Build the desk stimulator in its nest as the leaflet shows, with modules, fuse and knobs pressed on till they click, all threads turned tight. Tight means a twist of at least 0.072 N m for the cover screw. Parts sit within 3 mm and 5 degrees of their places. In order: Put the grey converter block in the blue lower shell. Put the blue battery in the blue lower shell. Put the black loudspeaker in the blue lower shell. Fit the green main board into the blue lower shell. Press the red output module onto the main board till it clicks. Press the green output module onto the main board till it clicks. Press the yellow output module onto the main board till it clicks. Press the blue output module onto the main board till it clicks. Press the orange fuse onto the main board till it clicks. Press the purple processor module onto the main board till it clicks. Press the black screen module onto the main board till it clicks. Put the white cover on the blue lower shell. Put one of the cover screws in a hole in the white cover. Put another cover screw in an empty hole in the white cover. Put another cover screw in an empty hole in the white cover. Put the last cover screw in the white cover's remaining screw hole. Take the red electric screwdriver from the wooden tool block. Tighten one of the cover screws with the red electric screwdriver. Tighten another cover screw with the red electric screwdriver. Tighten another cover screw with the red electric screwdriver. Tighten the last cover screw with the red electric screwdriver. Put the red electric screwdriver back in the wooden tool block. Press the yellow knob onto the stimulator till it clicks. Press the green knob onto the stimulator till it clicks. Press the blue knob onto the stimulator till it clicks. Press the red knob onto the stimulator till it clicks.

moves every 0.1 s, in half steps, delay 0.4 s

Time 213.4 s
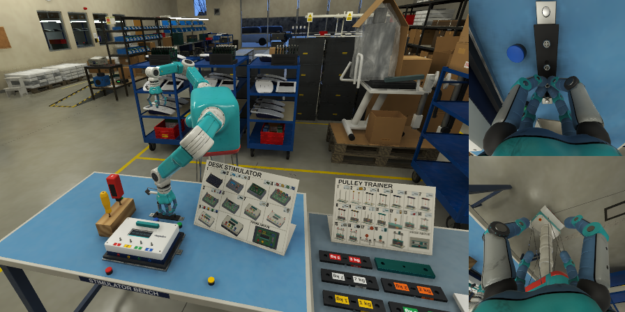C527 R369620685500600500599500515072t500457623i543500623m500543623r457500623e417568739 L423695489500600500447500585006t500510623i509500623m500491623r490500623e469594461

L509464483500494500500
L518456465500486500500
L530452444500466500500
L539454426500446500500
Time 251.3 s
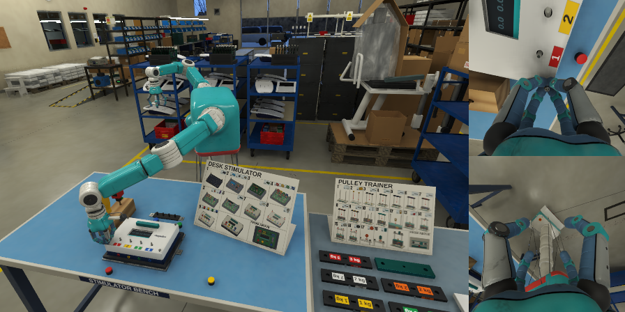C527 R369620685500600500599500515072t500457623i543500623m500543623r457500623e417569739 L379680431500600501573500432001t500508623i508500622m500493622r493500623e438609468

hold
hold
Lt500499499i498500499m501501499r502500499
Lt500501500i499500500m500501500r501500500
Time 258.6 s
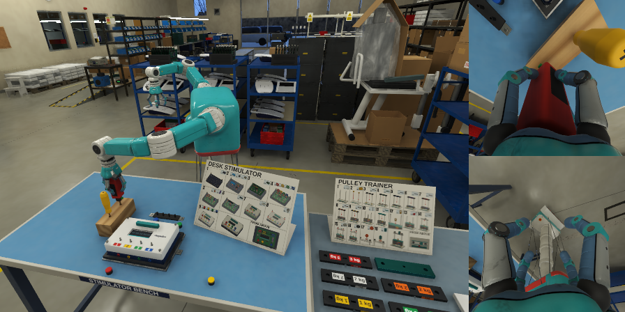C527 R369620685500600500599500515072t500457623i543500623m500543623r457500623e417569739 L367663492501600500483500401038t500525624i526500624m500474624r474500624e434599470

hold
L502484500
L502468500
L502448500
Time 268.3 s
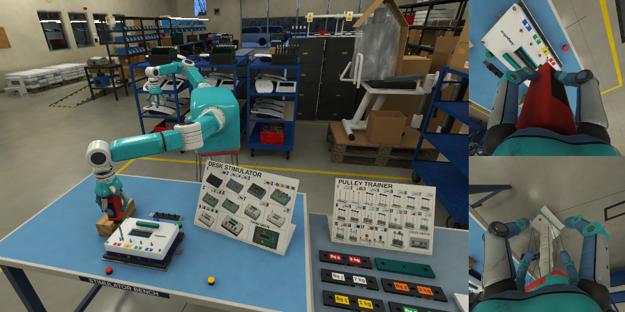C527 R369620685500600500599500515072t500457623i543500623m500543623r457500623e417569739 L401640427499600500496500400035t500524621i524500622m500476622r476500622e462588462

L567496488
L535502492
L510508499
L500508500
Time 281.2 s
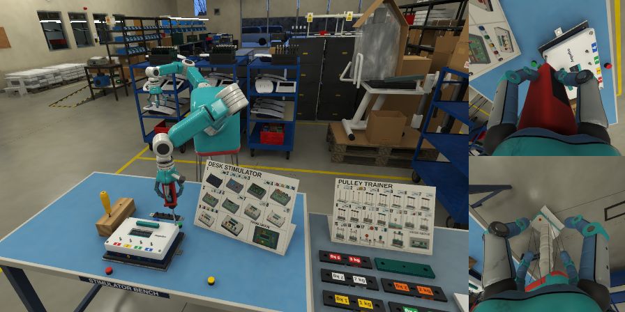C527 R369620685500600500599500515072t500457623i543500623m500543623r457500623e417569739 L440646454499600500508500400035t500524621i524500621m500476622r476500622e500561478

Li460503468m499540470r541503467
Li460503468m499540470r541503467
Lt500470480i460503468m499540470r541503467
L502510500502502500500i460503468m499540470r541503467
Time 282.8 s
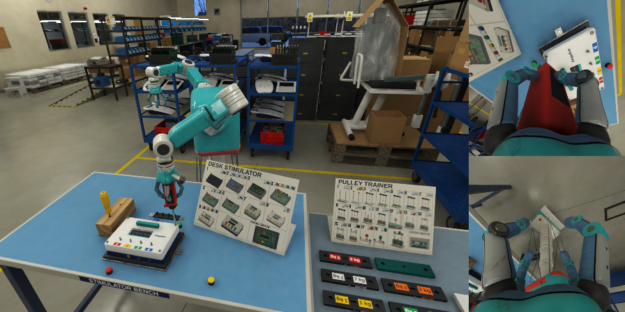C527 R369620685500600500599500515072t500457623i543500623m500543623r457500623e417569739 L440646454499600500508500400035t500524621i524500621m500476622r476500622e500561478

Li460503469m498540470r541503467
Li460503469m498540470r541503467
L502498500500496500500i460503469m498540470r541503467
L502498500500486500500i460503469m498540470r541503467
L500496500500484500500i460503469m498540470r542503467
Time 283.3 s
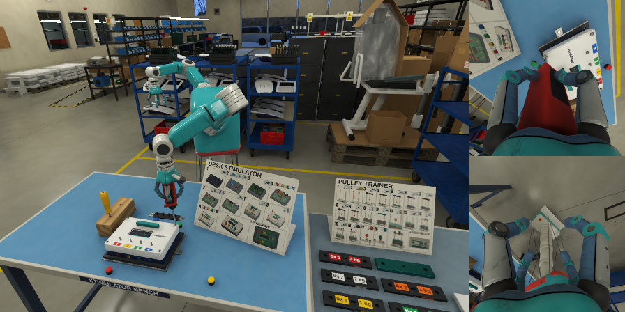C527 R369620685500600500599500515072t500457623i543500623m500543623r457500623e417569739 L440646454499600500510500400035t500524621i524500621m500475622r476500622e500561478

L500494500500486500500i460503469m498540470r541503467
L500490500i460503468m498540470r542503466
L502484500i460503468m498540470r542503466
L502486500i460503469m498540470r542503467
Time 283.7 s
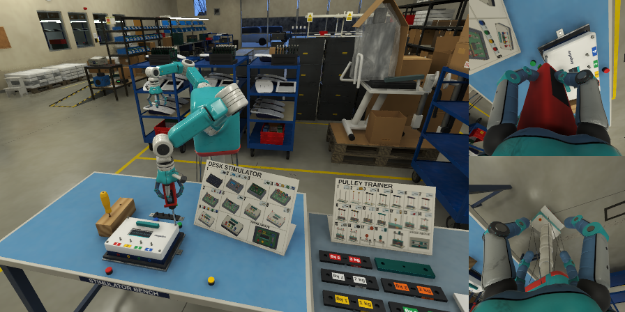C527 R369620685500600500599500515072t500457623i543500623m500543623r457500623e417569739 L440646454500600500517500401035t500524621i524500621m500476622r476500622e500561478

Li460503469m498540470r541503467
Li460503469m498540470r542503467
Li460503468m498540470r542503466
Li460503468m498540470r542503466
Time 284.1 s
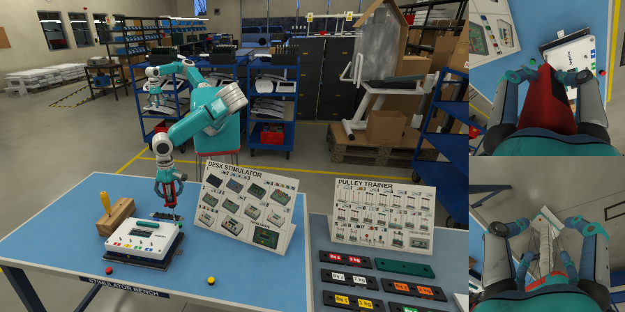C527 R369620685500600500599500515072t500457623i543500623m500543623r457500623e417569739 L440645454500600500521500402035t500524621i524500621m500476622r476500622e500560478

Li460503469m498540470r542503467
L486490505t500470480i460503469m498540470r542503467
L455478511i460503469m498540470r542503467
L421468519i460503468m498540470r542503466
L390464525i460503469m498540470r542503466
L374466530i460503469m498540470r542503466
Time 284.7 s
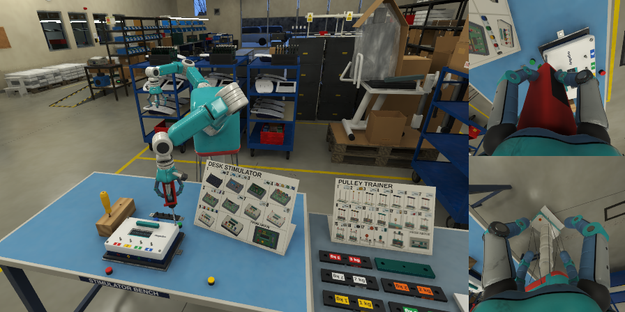C527 R369620685500600500599500515072t500457623i543500623m500543623r457500623e417569739 L439644454500600500521500402035t500524621i524500621m500476622r476500622e500560479

L370470532i460503469m498540470r542503466
L374476532i460503469m498540470r542503466
L380488531500500500500i460503469m498540470r542503466e379586472
L400504526i460503469m498540470r542503466
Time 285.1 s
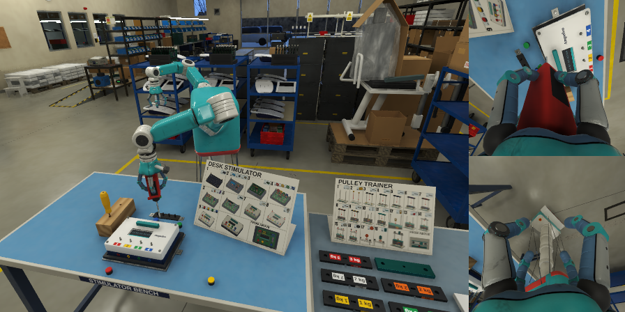C527 R369620685500600500599500515072t500457623i543500623m500543623r457500623e417569739 L420638459500600500521500402035t500524621i524500621m500476622r476500622e492566472

L431522518i460503469m498540470r542503466
L465530510i460503469m498540470r542503466
L490522503i460503469m498540470r542503466
L502512500i460503469m498540470r542503466
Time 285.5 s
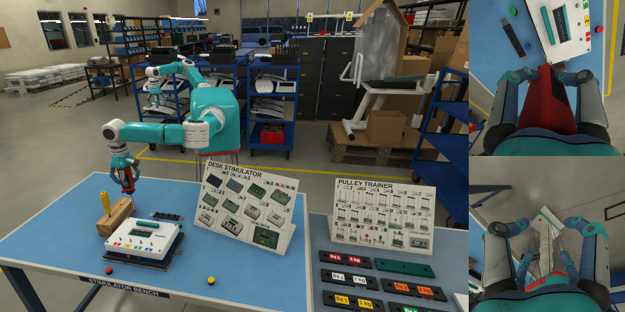C527 R369620685500600500599500515072t500457623i543500623m500543623r457500623e417569739 L393635465500600500521500402035t500524621i524500621m500476622r476500622e468586462

L502506502i460503469m498540470r542503466
Li460503469m498540470r542503466
Li460503469m498540470r542503466
Li460503469m498540470r542503466
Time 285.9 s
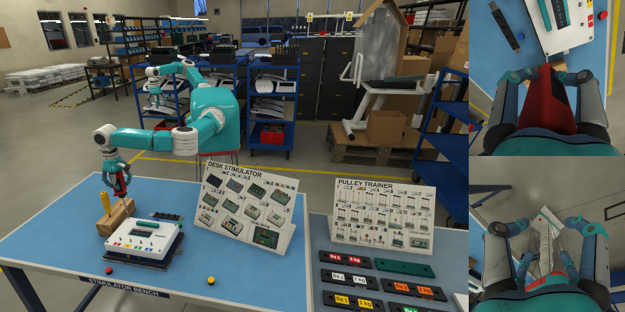C527 R369620685500600500599500515072t500457623i543500623m500543623r457500623e417569739 L386641467500600500521500402035t500524621i524500621m500476622r476500622e458593462

Li460503469m498540470r542503466
Li460503469m498540470r542503466
Li460503469m498540470r542503466
Li460503469m498540470r542503466
L504498498i460503469m498540470r542503466
L506504494i460503469m498540470r542503466
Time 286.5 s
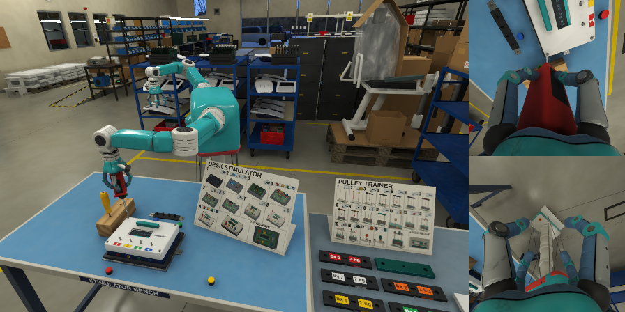C527 R369620685500600500599500515072t500457623i543500623m500543623r457500623e417569739 L386642467499600500521500402035t500524621i524500621m500476622r476500622e458593462

L506508494i460503469m498540470r542503466
L504508496i460503469m498540470r542503466
L502508500i460503469m498540470r542503466
L500510502i460503469m498540470r542503466
L502512500i460503469m498540470r542503466
Li460503469m498540470r542503466
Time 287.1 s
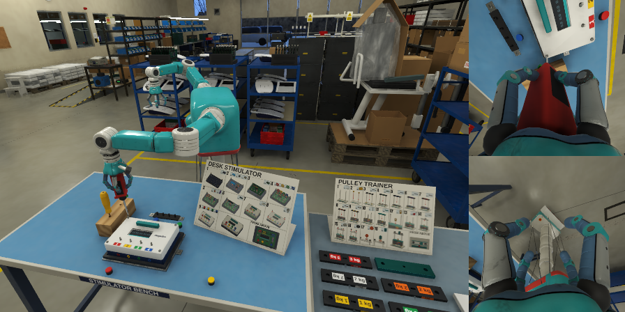C527 R369620685500600500599500515072t500457623i543500623m500543623r457500623e417569739 L386644466500600500521500402035t500524621i524500621m500476622r476500622e458593462

Lt500471481i460503469m498540470r542503466
L502512500i460503469m498540470r542503466
Lt500470481i460503469m498540470r542503466
Li460503469m498540470r542503466
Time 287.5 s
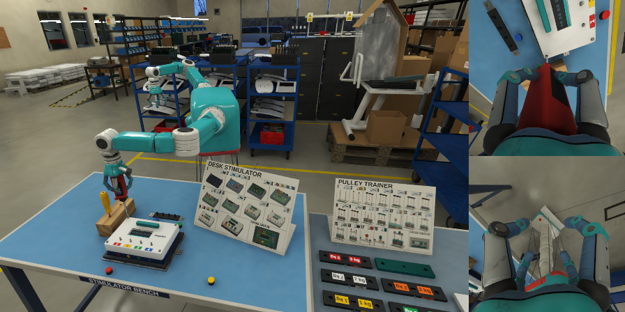C527 R369620685500600500599500515072t500457623i543500623m500543623r457500623e417569739 L386645466499600500521500402035t500524621i524500621m500475622r476500622e459594462

L502514498500502498500i460503469m498540470r542503466
Lt500471481i460503469m498540470r542503466
Li460503469m498540470r542503466
Lt500470481i460503469m498540470r542503466
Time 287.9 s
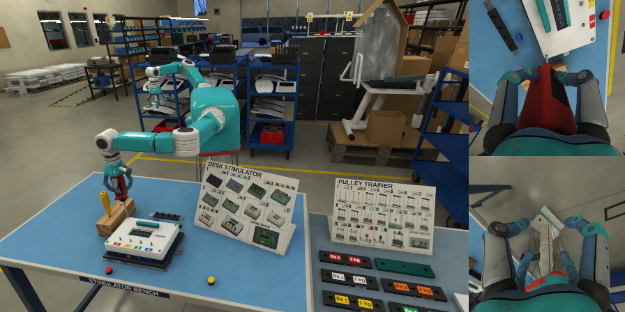C527 R369620685500600500599500515072t500457623i543500623m500543623r457500623e417569739 L386645466499600500521500402035t500524621i524500621m500475622r476500622e459594462

Li460503470m498540471r542503467
Li460503469m498540470r542503466
Li460503469m498540470r542503466
Li460503469m498540470r542503466
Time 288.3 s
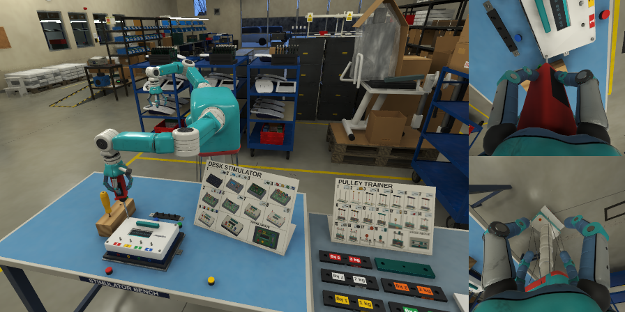C527 R369620685500600500599500515072t500457623i543500623m500543623r457500623e417569739 L386645466499600499521500402035t500524621i524500621m500476622r476500622e458594462

Li460503469m498540470r542503466
L504512500t500471481i460503469m498540470r542503466
L504514500500502498500i460503469m498540470r542503466
Lt500470481i460503470m498540471r542503466
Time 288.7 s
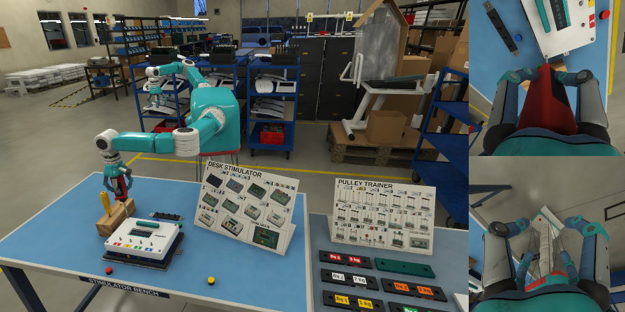C527 R369620685500600500599500515072t500457623i543500623m500543623r457500623e417569739 L386645466499600499521500402035t500524621i524500621m500475622r476500622e458594462

Li460503470m498540471r542503466
Li460503470m498540471r542503466
Li460503469m498540470r542503466
Li460503469m498540470r542503466
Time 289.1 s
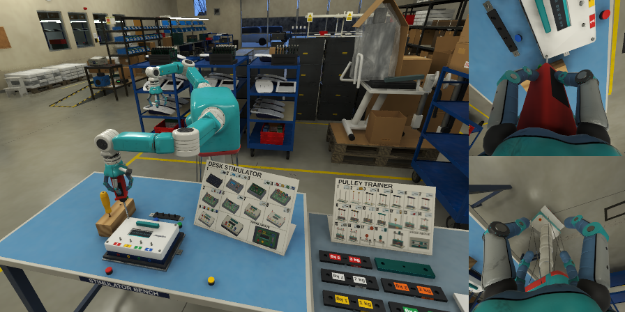C527 R369620685500600500599500515072t500457623i543500623m500543623r457500623e417569739 L386646466499600499520500402035t500524621i524500621m500476622r476500622e459594462

Li460503469m498540470r542503466
Li460503470m498540471r542503466
L502514498i460503470m498540471r542503466
L502514498500502498500i460503470m498540471r542503466
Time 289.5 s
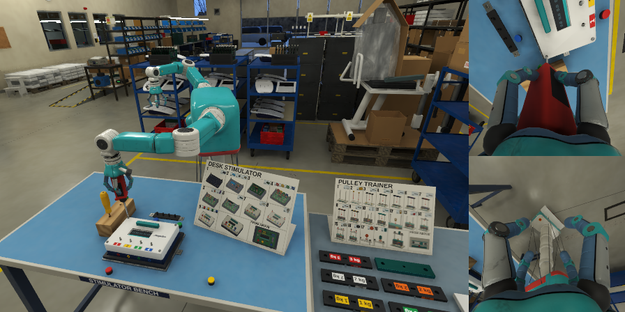C527 R369620685500600500599500515072t500457623i543500623m500543623r457500623e417569739 L386646466499600499520500402035t500524621i524500621m500475622r476500622e459594462

Li460503470m498540471r542503466
Li460503470m498540471r542503466
Li460503470m498540471r542503466
Li460503470m498540471r542503466
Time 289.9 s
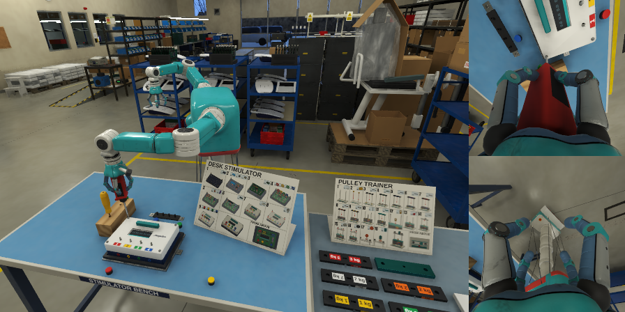C527 R369620685500600500599500515072t500457623i543500623m500543623r457500623e417569739 L386646466499600499520500402035t500524621i524500621m500475622r476500622e459594462

Li460503470m498540471r542503466
Li460503470m498540471r542503466
L502514500500502498500i460503470m498540471r542503466
Li460503470m498540471r542503466
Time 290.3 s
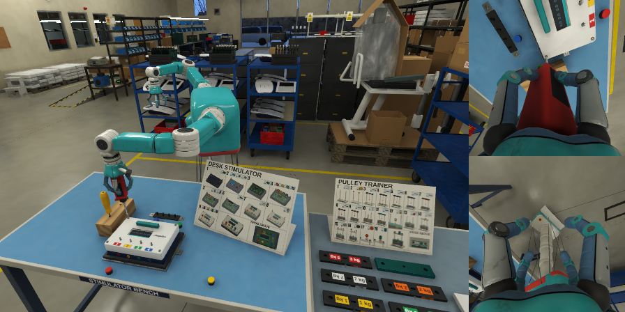C527 R369620685500600500599500515072t500457623i543500623m500543623r457500623e417569739 L386646466499600499519500402035t500524621i524500621m500475622r476500622e458594462

Li460503470m498540471r542503466
Li460503470m498540471r542503466
Li460503470m498540471r542503466
Li460503470m498540471r542503466
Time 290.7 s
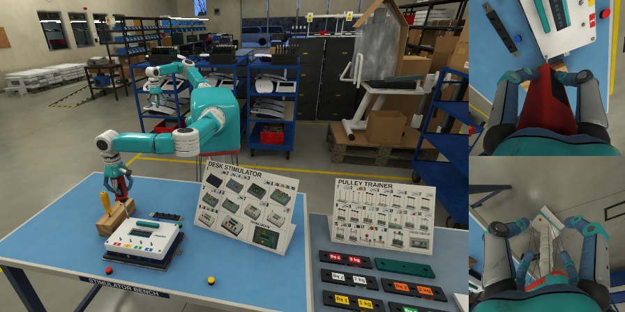C527 R369620685500600500599500515072t500457623i543500623m500543623r457500623e417569739 L386646466499600499519500402035t500524621i524500621m500475622r476500622e458594462

L502514498t500471482i460503470m498540471r542503466
L500498498500500500500i460503470m498540471r542503466
Li460503470m498540471r542503466
Lt500470480i460503469m498540470r542503465
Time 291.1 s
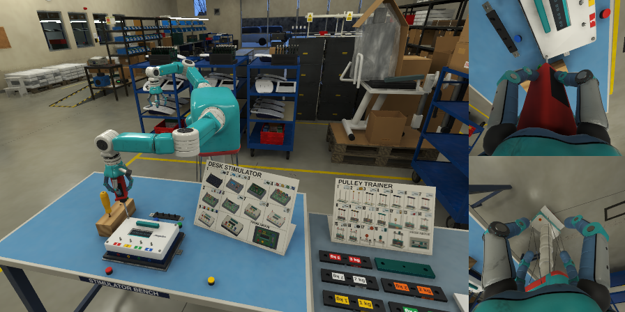C527 R369620685500600500599500515072t500457623i543500623m500543623r457500623e417569739 L386646466499600499519500402035t500524621i524500621m500475622r476500622e458594462

Li460503469m498540470r542503465
Li460503469m498540470r542503465
L500498500500502500500t500470481i460503470m498540471r542503466
L500498500500494500500i460503470m498540471r542503466
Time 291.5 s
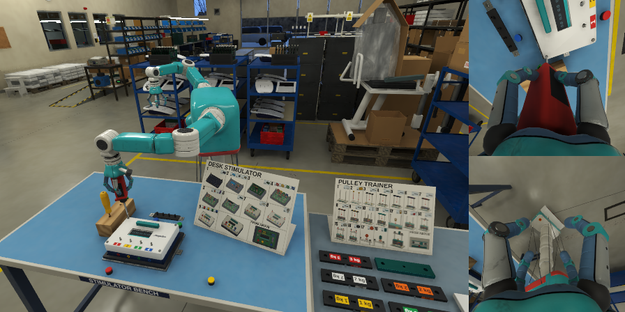C527 R369620685500600500599500515072t500457623i543500623m500543623r457500623e417569739 L386646466499600499522500402035t500524621i525500621m500475622r476500622e458594462

L502496500500486500500i460503470m498540471r542503466
L502496500500486500500i460503470m498540471r542503466
L502494500500488500500t500470480i460503469m498540470r542503465
L502488500i460503469m498540470r542503465
L500484500i460503469m498540470r542503465
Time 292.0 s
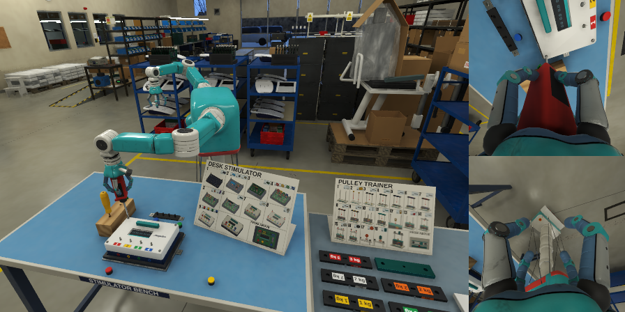C527 R369620685500600500599500515072t500457623i543500623m500543623r457500623e417569739 L386646466499600500524500403035t500524621i524500621m500475622r476500622e458594462

L500486500i460503470m498540471r542503466
Lt500470481i460503470m498540471r542503466
Li460503470m498540471r542503466
Li460503469m498540470r542503465
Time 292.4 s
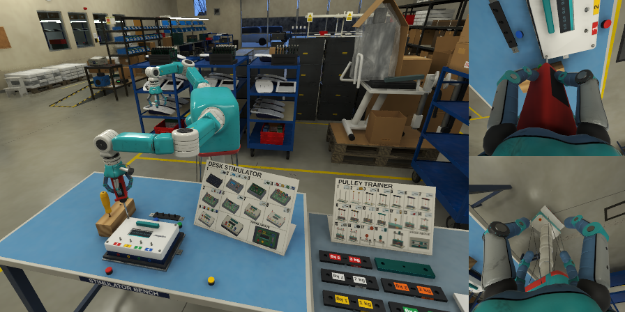C527 R369620685500600500599500515072t500457623i543500623m500543623r457500623e417569739 L386646466500600500532500405035t500524621i524500621m500475622r476500622e458594462

L500490504t500470480i460503469m498540470r542503465
L495468512500502500500i460503469m498540470r542503465
L484446525500510500500i460503469m498540470r542503465
L469434546500526500500t500470481i460503470m498540471r542503466
L454438567500538502500i460503470m498540471r542503466
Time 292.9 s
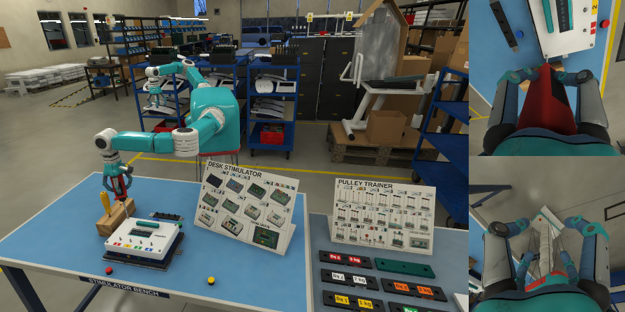C527 R369620685500600500599500515072t500457623i543500623m500543623r457500623e417569739 L386644466499600499532500405035t500524621i524500621m500475622r476500622e458594462

L443470581500544502500i460503469m498540470r542503465
L443506581500544500500i460503469m498540470r542503465
L454538567500540500500i460503469m498540470r542503465
L467552550502532502500i460503469m498540470r542503465
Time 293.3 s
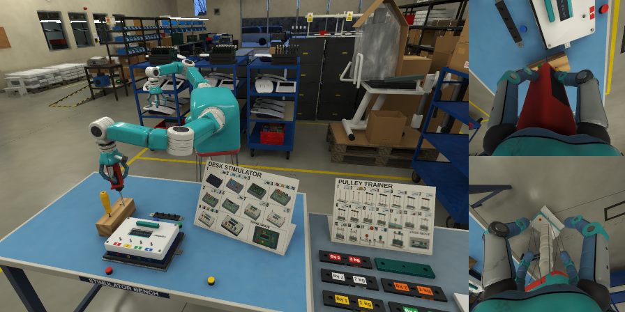C527 R369620685500600500599500515072t500457623i543500623m500543623r457500623e417569739 L381634473499600500519500402035t500524621i524500621m500475622r476500622e453593463

L480550533502518500500i460503469m498540470r542503465
L489538519500508500500i460503469m498540470r542503465
L496518508i460503469m498540470r542503465
L500504502i460503469m498540470r542503465
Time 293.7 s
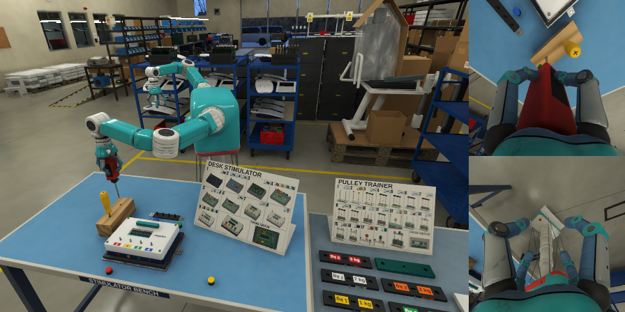C527 R369620685500600500599500515072t500457623i543500623m500543623r457500623e417569739 L369638489499600500488500401035t500524621i524500621m500475622r476500622e438597468

L504498500i460503469m498540470r542503465
Li460503469m498540470r542503465
Li460503469m498540470r542503465
Li460503469m498540470r542503465
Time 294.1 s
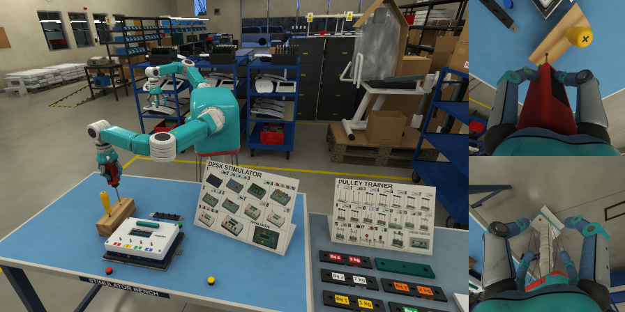C527 R369620685500600500599500515072t500457623i543500623m500543623r457500623e417569739 L367645492499600501482500402035t500524621i524500621m500475622r476500622e435602470

Li460503469m498540470r542503465
L504498496i460503469m498540470r542503465
L504502494502500500500i460503470m498540470r542503465
L502506496i460503470m498540470r542503465
L502510500i460503469m498540470r542503465
L502516502i460503469m498540470r542503465
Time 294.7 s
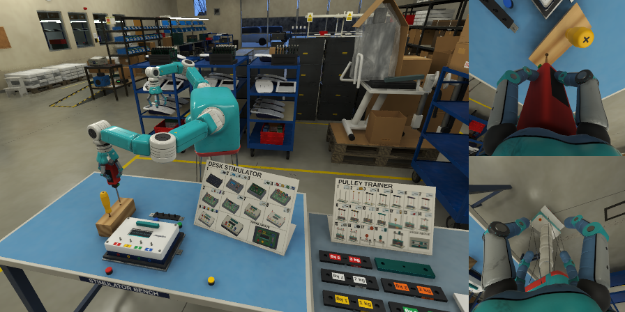C527 R369620685500600500599500515072t500457623i543500623m500543623r457500623e417569739 L367646492499600501482501402035t500524621i524500621m500475622r476500622e435602470

L502522502i460503469m498540470r542503465
L502530500i460503470m498540470r542503465
L502538500i460503470m498540470r542503465
L502540500i460503470m498540470r542503465
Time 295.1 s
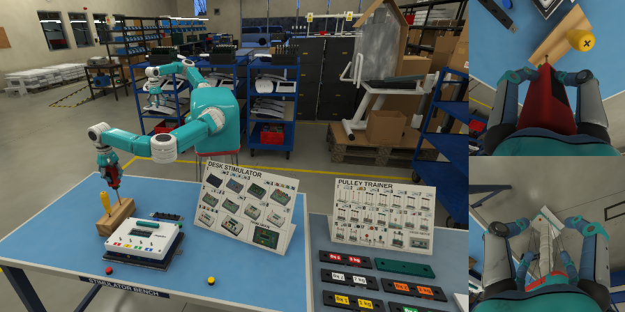C527 R369620685500600500599500515072t500457623i543500623m500543623r457500623e417569739 L367648491499600502482501402035t500524621i524500621m500475622r476500622e436603469

L502538500i460503469m498540470r542503465
L502528500i460503470m498540470r542503465
L502520500i460503470m498540470r542503465
L502510500i460503470m498540470r542503465
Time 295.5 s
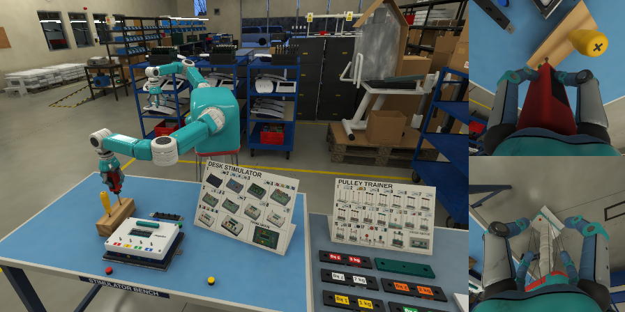C527 R369620685500600500599500515072t500457623i543500623m500543623r457500623e417569739 L367655491499600502482501402035t500524621i524500621m500475622r476500622e436606469

L502502500i460503470m498540470r542503465
Li460503470m498540470r542503465
Li460503470m498540470r542503465
Li460503470m498540470r542503465
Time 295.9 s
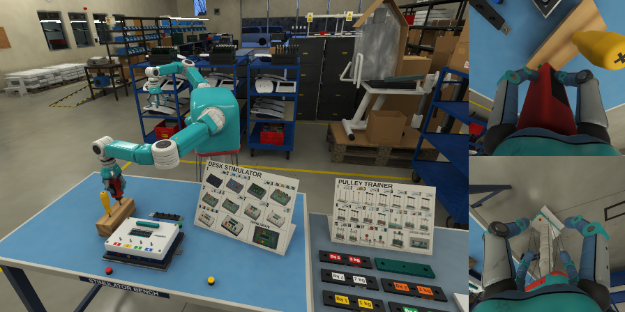C527 R369620685500600500599500515072t500457623i543500623m500543623r457500623e417569739 L367663491499600502482502402035t500524621i524500621m500475622r476500622e436609469

Li460503470m498540470r542503465
L502498502t500477488i469502482m499531482r533502479
Lt500493498i490501497m499510497r511501496
L502498500t500501500i501500500m500499500r499500500
Lt500502500i502500500m500498500r498500500
Lt500503500i502500500m500498500r498500500
Lt500504500i503500500m500496500r496500500
